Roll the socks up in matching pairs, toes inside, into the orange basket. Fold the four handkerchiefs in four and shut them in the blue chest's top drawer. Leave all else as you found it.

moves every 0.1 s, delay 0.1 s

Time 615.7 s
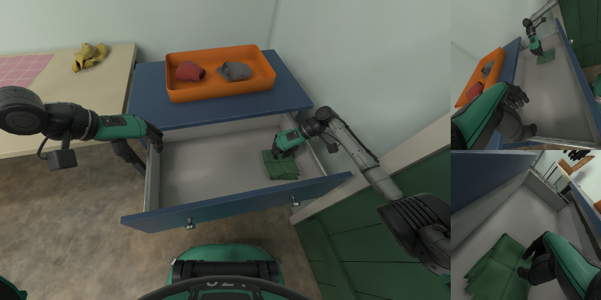C556 R559643339499600500401499486007t515531625i515563625m506543575r490541566l479539560e595583265 L453591309499600500420499440046t515484624i521423625m504423626r487422622l472420609e377537236 E500545

R487464501t500488500i500512500 L512496530500512500500
R488464501499501500500 L512495529500512500500
R488464500499502500500 L513495529500512500500
R487464500 L513495530501512500500
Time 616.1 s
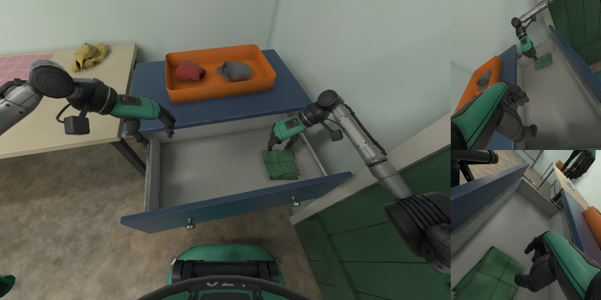C556 R554628339500600500401500487030t515516625i515578626m506543575r490541566l479539560e597581265 L458589322500600500411500454049t515485624i521421625m504421626r487420622l472419609e387559250 E500545

R486464501500501500500 L513495530501512500500
R482465501500502500500 L515496530501511500500
R478466501500503500500 L518496531500510500500
R476466501500503500500 L520496531500510500500
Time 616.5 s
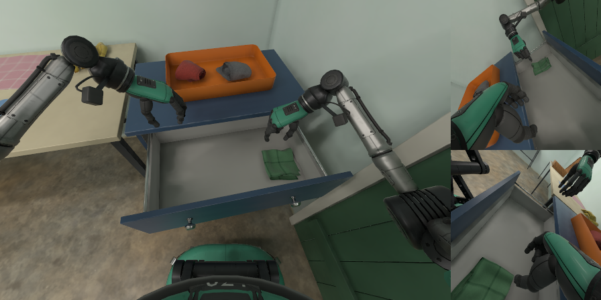C556 R547611339500600500401500490032t515515625i515579625m506543575r490541566l479539560e596579268 L464587336500600500404500472049t515485624i521421625m504421626r487420622l472419609e398564266 E500545

R476466501500503500500 L521497531501510500500
R475466501499504500500 L520497531501510500500
R475466501500504501500 L520496531501510500500
R475466501500503501500 L520496532501510500500
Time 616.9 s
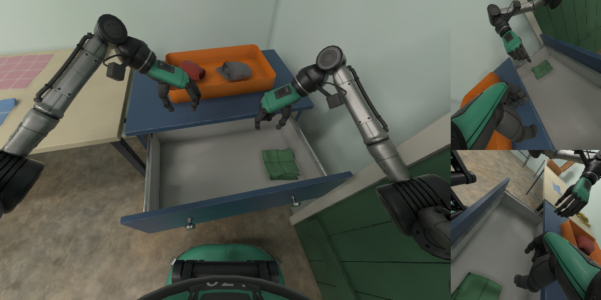C556 R538599339501600500400501494032t515515625i515579625m506543575r490541566l479539560e593577273 L472586348500600499401500485049t515485624i521421625m504421626r487420622l472419609e412563280 E500545

R477468500500503500500 L519496529501509500500
R485480500 L512497518501505500500
R495493500 L504499506
hold
